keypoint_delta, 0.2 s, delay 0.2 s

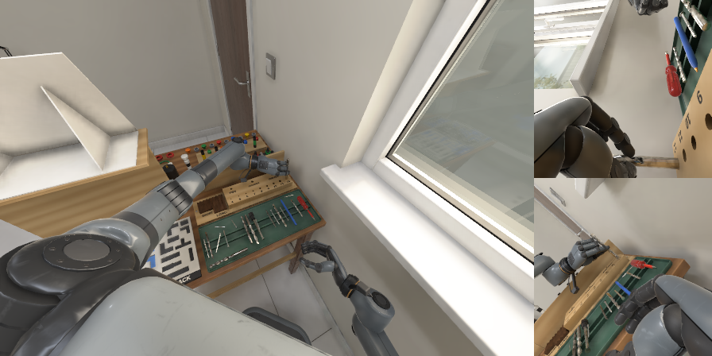R 126 608 208, -95 17 26, 29 16 94, 30, tips 17 23 123, 26 70 125, 6 70 124, -15 70 121. L 86 567 558, 79 45 42, -60 41 69, 0, tips 16 -35 123, 24 -55 124, 6 -45 64, -14 -42 57. Base. Head 20 48. Camera 666, 0 74 67, 100 0 0

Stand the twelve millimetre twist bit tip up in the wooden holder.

R500500500499499495501500504t500500500i500500500m500500500r500500500 L500506499t507480493i498519491m500500500r500500500 B500500500
